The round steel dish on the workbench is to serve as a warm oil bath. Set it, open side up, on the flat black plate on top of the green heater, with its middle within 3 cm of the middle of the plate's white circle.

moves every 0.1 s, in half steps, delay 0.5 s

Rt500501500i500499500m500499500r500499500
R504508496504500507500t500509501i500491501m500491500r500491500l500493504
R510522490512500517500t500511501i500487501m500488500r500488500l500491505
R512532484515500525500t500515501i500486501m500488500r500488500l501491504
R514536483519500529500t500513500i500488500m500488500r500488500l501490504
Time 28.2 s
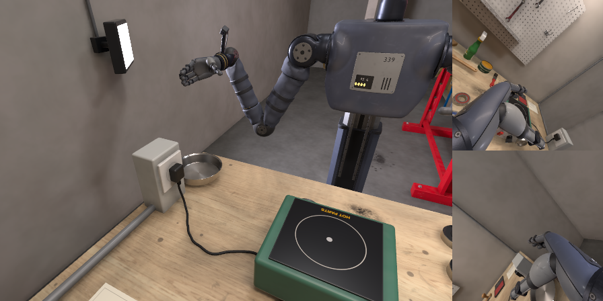C530 R481553454506514401400499494096t515488623i521606624m504606625r487607622l472604602e539618493 L603553349402508520520499598096t515512623i521394624m504394625r487393622l472396602e706606390

R514538483519500529500t500512500i500489500m500488500r500488500l500492502
R514538483519498529500t500513500i500489500m500488500r500488500l500487502
R511540483519498529500t500511500i500490500m500488500r500489500l500488500
R509542481519500529500t500505500i500498500m500499500r500495500l500494500
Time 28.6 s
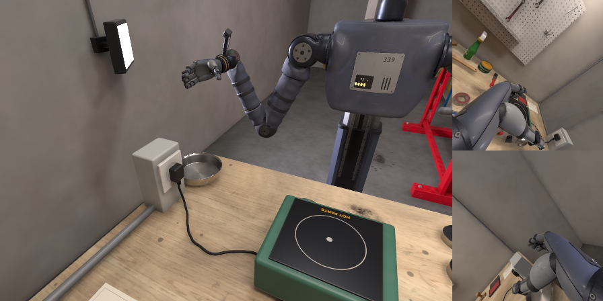C530 R482557452504522402401488494079t515500624i521592626m504595625r488595622l472596607e544620492 L603553349402508520520499598096t515512623i521394624m504394625r487393622l472396602e706606390

R512544481518500531500t501516498i500492499m500497499r500496500l500497500e553510482
R512544481519498532500t500499500i500498500m500499500e555508483
R512544481521500531500t501509498i500492499m500494499
R512544481519500529500t499494500i500502500m500497500e559502501
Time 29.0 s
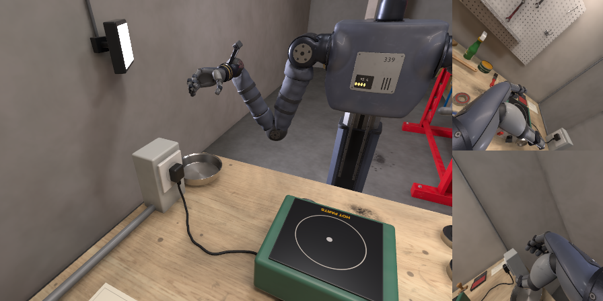C530 R485566448498536407406468490049t515515624i521578626m504580625r488580622l473581609e554623490 L603553349402508520520499598096t515512623i521394624m504394625r487393622l472396602e706606390

R514544480519500529500e561498520
R516546480519500529500t499494501e563494532
R519544480519498529500e562490536
R519542480519498529500e558486538
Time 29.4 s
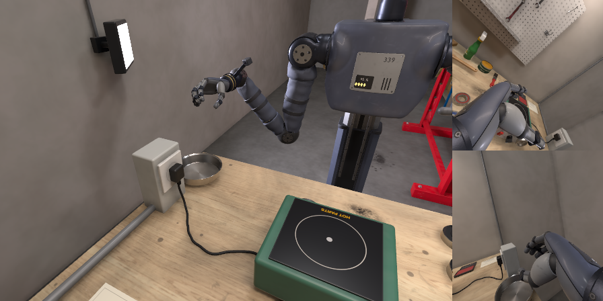C530 R487577444488548413416448483038t515522624i521573625m504577625r488576622l472578609e567625487 L603553349402508520520499598096t515512623i521394624m504394625r487393622l472396602e706606390

R519542480518500531500e552484541
R521540481518500531500e547482544
R519538482519500529500e539480546
R518536484519500529500e530478550
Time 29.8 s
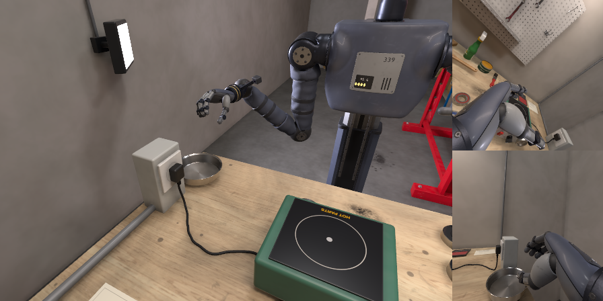C530 R490588440475557422432433472042t515518624i521575625m504575625r488576622l472578609e580624493 L603553349402508520520499598096t515512623i521394624m504394625r487393622l472396602e706606390

R514536485519498529500e518476553
R510536487518498528500e506476558
R505526491513500521500e501482545
R503512497e499492521
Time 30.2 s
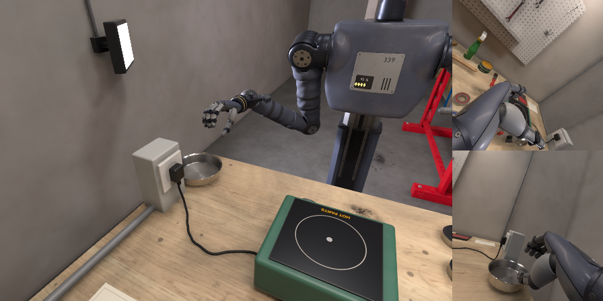C530 R494597436461561431448424462042t515518624i521575625m504575625r488576622l472578609e591620502 L603553349402508520520499598096t515512623i521394624m504394625r487393622l472396602e706606390

Re499498504
hold
hold
hold
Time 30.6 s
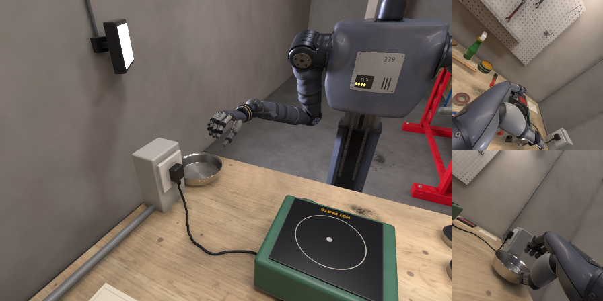C530 R496603434451561437462421453042t515518624i521575625m504575625r488576622l472578609e593615513 L603553349402508520520499598096t515512623i521394624m504394625r487393622l472396602e706606391

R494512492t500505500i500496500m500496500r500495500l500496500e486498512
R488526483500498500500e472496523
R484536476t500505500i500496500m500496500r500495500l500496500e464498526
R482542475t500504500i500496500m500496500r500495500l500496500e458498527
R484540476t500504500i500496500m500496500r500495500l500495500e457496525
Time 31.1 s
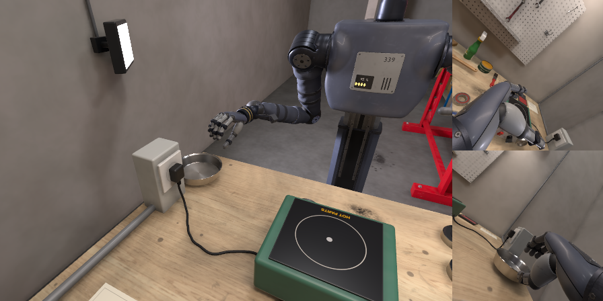C530 R496603433451561438462420453042t515518624i521575625m504575625r488576622l472578609e593615514 L603553349402508520520499598096t515512623i521394624m504394625r487393622l472396602e706606390

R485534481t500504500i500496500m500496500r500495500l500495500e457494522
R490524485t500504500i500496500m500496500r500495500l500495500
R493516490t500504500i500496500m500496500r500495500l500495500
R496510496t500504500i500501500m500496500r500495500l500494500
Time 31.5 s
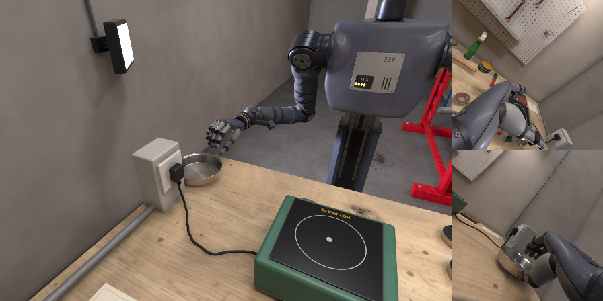C530 R493611429451561437463421452032t515523624i521570625m504570625r488570622l472573609e585614519 L603553349402508520520499598096t515512623i521394624m504394625r487393622l472396602e706606390

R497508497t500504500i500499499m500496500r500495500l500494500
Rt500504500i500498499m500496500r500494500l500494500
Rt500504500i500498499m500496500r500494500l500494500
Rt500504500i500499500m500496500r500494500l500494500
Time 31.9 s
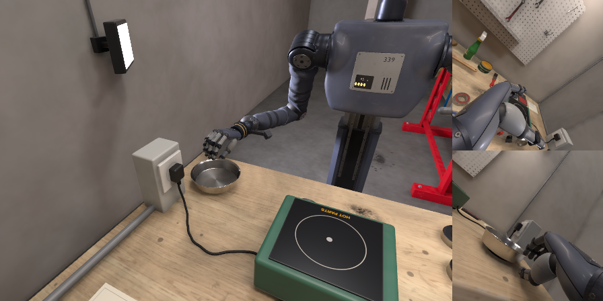C530 R490616425451560437463420453023t515529624i521569626m504564625r488563622l472566609e578614522 L603553349402508520520500598096t515512623i521394624m504394625r487393622l472396602e706606390

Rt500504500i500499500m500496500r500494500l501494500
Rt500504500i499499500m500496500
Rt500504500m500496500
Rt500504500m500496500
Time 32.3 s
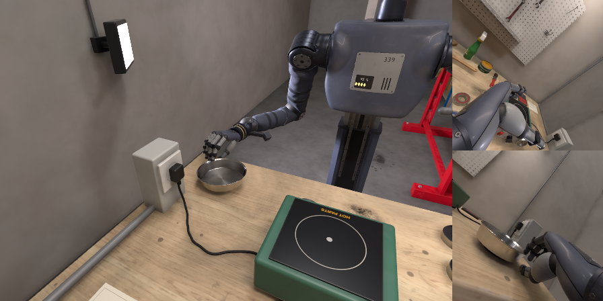C530 R490617425451560437463420452018t515533624i521571625m504560625r488557622l472559610e578614522 L603553349402508520520499598096t515512623i521394624m504394625r487393622l472396602e706606391

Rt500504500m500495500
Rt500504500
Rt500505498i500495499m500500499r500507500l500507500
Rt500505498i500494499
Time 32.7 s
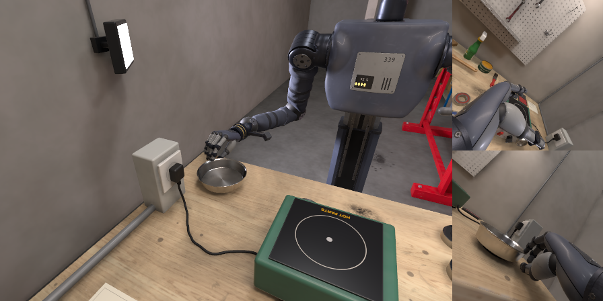C530 R490617425451561437463420452011t515538624i521573626m504555625r488551622l473553610e578614522 L603553349402508520520499598096t515512623i521394624m504394625r487393622l472396602e706606390

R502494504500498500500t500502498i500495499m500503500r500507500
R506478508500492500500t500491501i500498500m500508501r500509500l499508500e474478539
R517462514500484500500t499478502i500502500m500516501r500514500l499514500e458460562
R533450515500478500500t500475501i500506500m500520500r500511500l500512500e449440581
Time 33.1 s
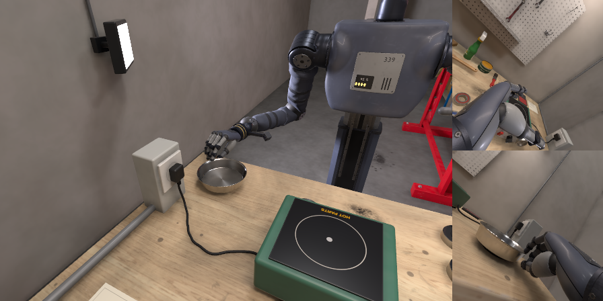C530 R490617425451561437463420452005t515542624i521573626m504551625r488552622l473554610e578614522 L603553349402508520520499598096t515512623i521394624m504394625r487393622l472396602e706606390

R546450513500474500500m500515500r500510500l501510500e451432581
R554458510500474500500t500492500r500507500l500507500e487456548
R551472507500478500500e524488512
R544486506500482500500e537502496
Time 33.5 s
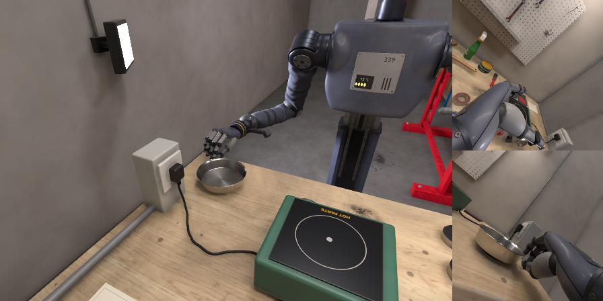C530 R493611427457561433467421449022t515531625i521572625m504564625r488567622l472569610e573609530 L603553349402508520520499598096t515512623i521394624m504394625r487393622l472396602e706606391

R533496503500486500500e530504495
R514500502e514502497
Re503500500
hold
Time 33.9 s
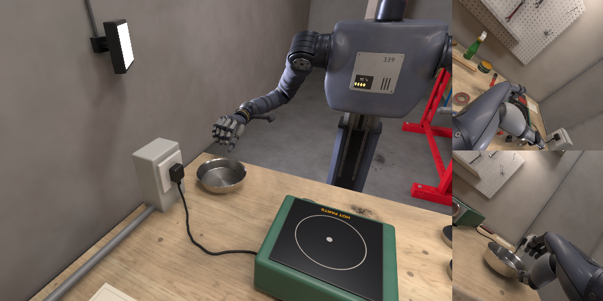C530 R503604429468561428476421444042t515518624i521576625m504575625r487575622l472577610e570600541 L603553349402508520520499598096t515512623i521394624m504394625r487393622l472396602e706606390

R500500500
R501506496t500507500i500496500m500495500r500494500l500497499
R497518486
R491530478i500496500m500495500r500494500l500496500
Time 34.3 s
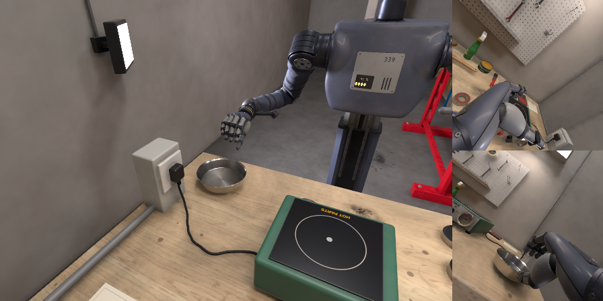C530 R507603430472561426479421443042t515518625i521576625m504575625r487576622l472578610e574600540 L603553349402508520520499598096t515512623i521394624m504394625r487393622l472396602e706606391

R488540472t500505500i500496500m500495500r500494500l500494500
R489542471501500499500t500505500i500496500m500495500r500494500
R491538472t500505500i500496500m500495500r500494500l501495500
R492530479t500505500i500496500m500495500r500494500l501495500
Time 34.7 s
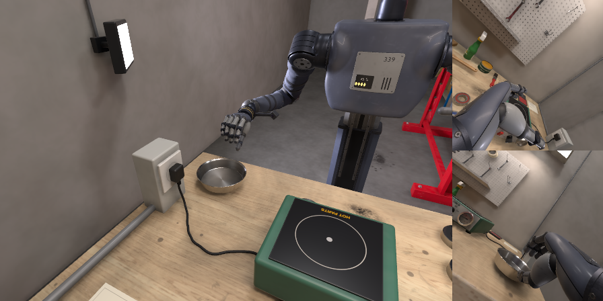C530 R507605428472561426479421443034t515523625i521573625m504571625r488571622l472575609e574601539 L603553349402508520520499598096t515512623i521394624m504394625r487393622l472396602e706606391

R494522486t500504500i500496500m500495500r500494500l500495500
R497514492t500505500i500496500m500495500r500494500l500495500
Rt500505500i500496500m500495500r500494499l500495500
R500502500t500505500i500496500m500495500r500499499l500495500
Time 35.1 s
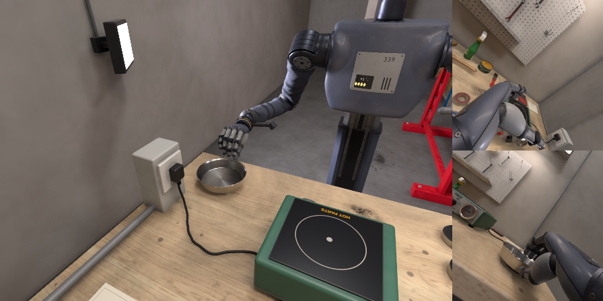C530 R505614421473562426479421442021t515530625i521567625m504565625r488564622l472569609e572607532 L603553349402508520520499598096t515512623i521394624m504394625r487393622l472396602e706606391

Rt500505500i500496500m500495500l500495500
Rt500505500i500496500m500495500l500501500
Rt500500499i500496500m500495500
Ri500495500m500496500
